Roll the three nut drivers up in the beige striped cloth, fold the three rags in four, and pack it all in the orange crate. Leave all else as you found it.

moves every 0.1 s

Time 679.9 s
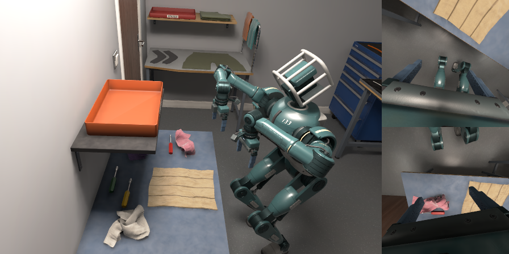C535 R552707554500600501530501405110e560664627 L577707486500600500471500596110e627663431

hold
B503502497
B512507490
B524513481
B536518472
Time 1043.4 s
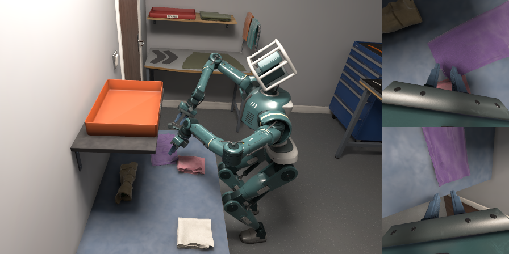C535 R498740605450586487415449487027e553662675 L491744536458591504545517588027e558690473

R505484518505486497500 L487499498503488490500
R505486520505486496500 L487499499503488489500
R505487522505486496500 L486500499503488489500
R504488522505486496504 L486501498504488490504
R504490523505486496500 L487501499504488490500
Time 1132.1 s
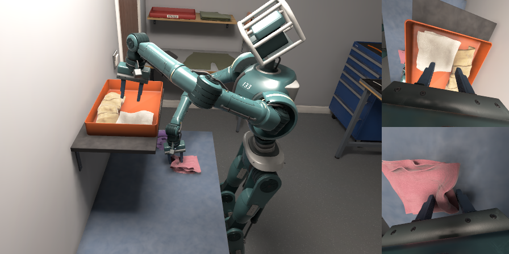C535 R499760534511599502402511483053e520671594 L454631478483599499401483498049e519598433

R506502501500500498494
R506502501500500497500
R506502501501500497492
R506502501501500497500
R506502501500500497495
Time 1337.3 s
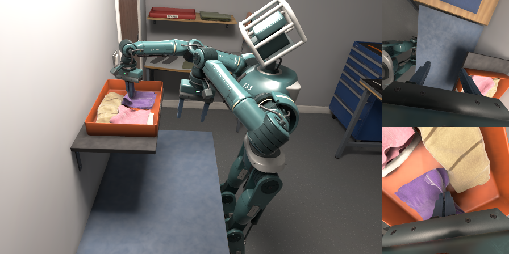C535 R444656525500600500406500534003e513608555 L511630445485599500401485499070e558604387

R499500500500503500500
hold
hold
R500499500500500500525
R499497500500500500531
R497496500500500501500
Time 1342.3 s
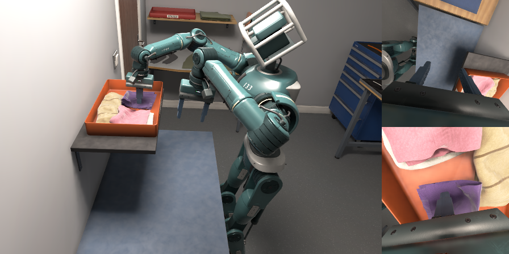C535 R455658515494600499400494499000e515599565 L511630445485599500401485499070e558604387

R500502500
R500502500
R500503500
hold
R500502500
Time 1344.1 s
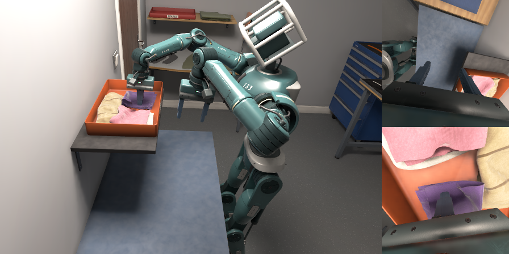C535 R456660515494600499400494499000e515600566 L511630445485599500401485499070e558604387

R505501500
R505501500
R505501500
R504501500
R504501500
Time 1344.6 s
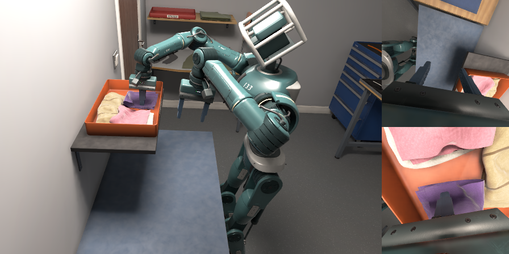C535 R459660515494600499400494499000e516598568 L511630445485599500401485499070e558604387

R505501500
R505501500
R504501500
hold
hold
hold
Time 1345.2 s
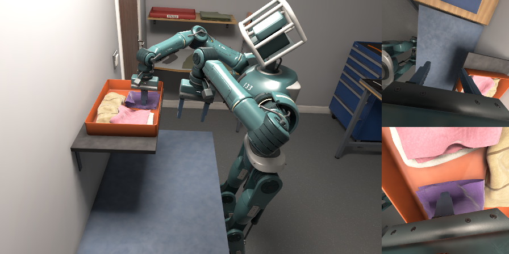C535 R460660515494600499400494499000e516597569 L511630445485599500401485499070e558604387

R500490500
R501479500
R501474500500500501500
R501474500501500502512
R501475500
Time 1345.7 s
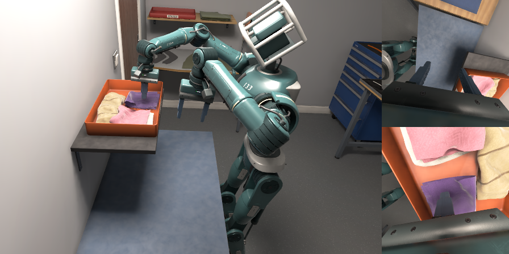C535 R461650515493600500400493499000e518593568 L511630445485599500401485499070e558604387

R501475499500500501523
R501475499500500501500
R501475500500500502519
R502476500
R503475500500500501515
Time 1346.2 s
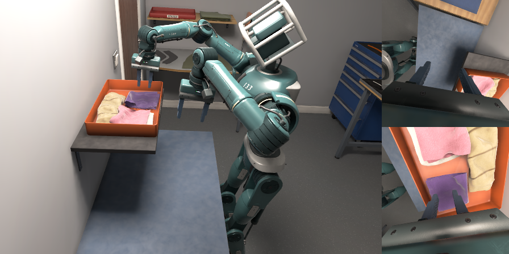C535 R461637515490600500400490499035e521589567 L511630445485599500401485499070e558604387

R504476499500500501500
R504476499500500501515
R505476500500500501500
R507476500500500502515e510488496
R509477500e511487497
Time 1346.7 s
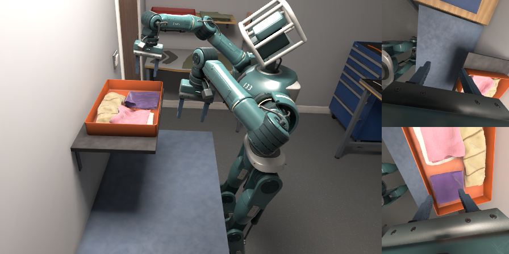C535 R464622515488599500401488499067e525584565 L511630445486599500401486499070e558604387

R510479500e508490499
R506488500e504495500
Re501498500
hold
R500500500
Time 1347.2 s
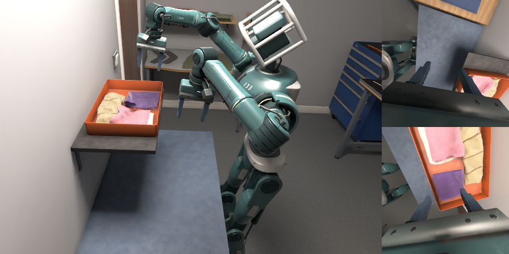C535 R467616515487599500401487499070e527581564 L511630445485599500401485499070e558603387

hold
hold
R512499507
R524499513
R529498517500500501500
R528500517
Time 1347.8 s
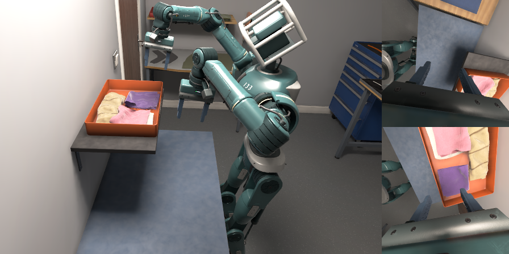C535 R475616520486599500401486499070e532577574 L511630445486599500401486499070e558603387

R527502517
R526503518
R525503519
R525504520
R525506521
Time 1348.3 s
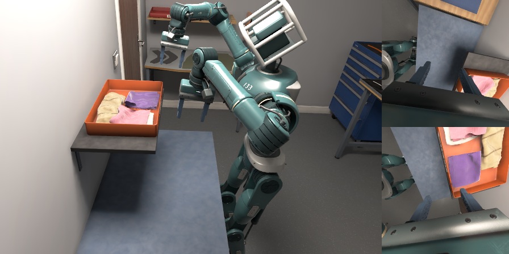C535 R490618530486599500401486499070e540574591 L511630445486599500401486499070e558603387

R523507521e517500525
R522507521
R522508522
R522509522
R520511522
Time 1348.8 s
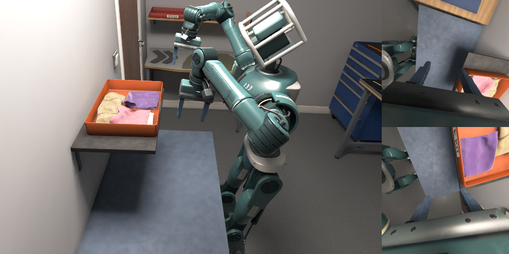C535 R503622542486599500401486499070e549576606 L511630445486599500401486499070e558604387

R519512523
R518513523
R516515523e508517525
R513515522e505519524
R507509514
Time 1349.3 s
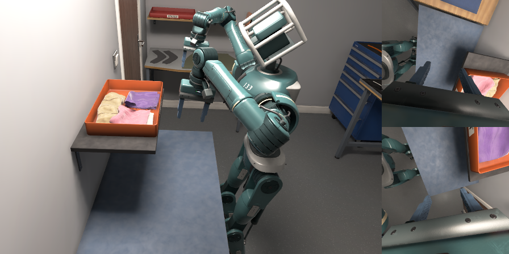C535 R512629554486599500401486499070e555584620 L511630445485599500401485499070e558604387

R503503504
hold
hold
hold
hold
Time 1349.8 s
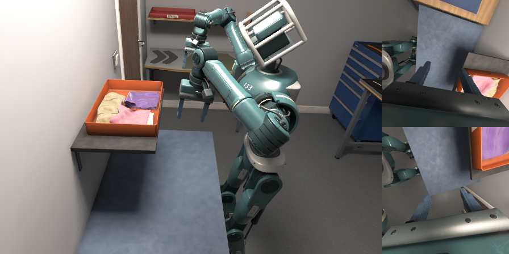C535 R513630555486599500401486499070e555585621 L511630445486599500401486499070e558604387

hold
hold
hold
hold
hold
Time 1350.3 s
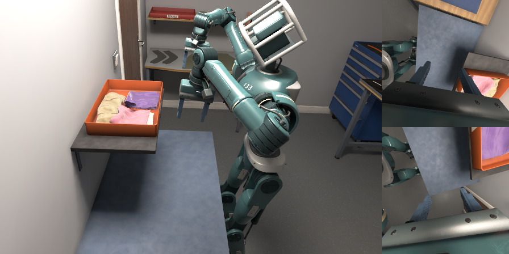C535 R513630555486599500401486499070e555585621 L511630445486599500401485499070e558604387

hold
hold
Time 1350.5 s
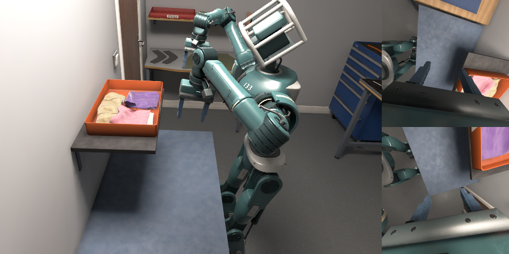C535 R513630555486599500401486499070e555585621 L511630445485599500401485499070e558604387

hold
hold
hold
hold
hold
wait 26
done
